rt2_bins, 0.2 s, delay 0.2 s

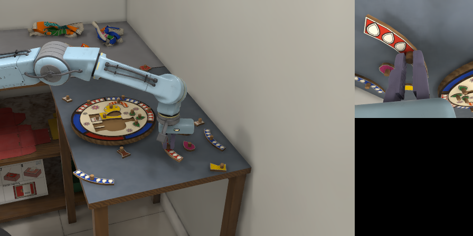R 710 -289 62, -1 -1 -100, -94 34 0, 11. Base. Camera 292 -1278 831, 35 77 -53, 92 -38 6

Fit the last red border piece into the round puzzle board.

0 109 145 129 128 128 156 255 128 128 128
